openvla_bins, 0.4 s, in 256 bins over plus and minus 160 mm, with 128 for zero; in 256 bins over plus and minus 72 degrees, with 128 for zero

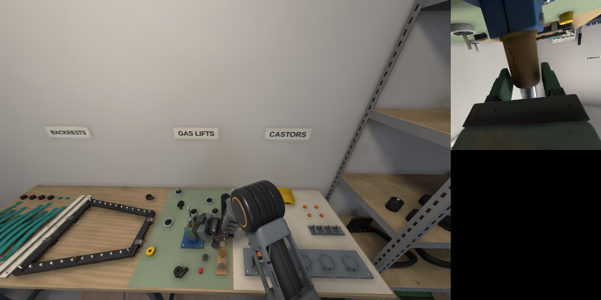R -158 352 704, -88 17 45, -33 47 -82, 53. Base. Camera 766, 0 -87 -49

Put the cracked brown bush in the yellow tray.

128 126 127 128 128 128 92 128 128 128
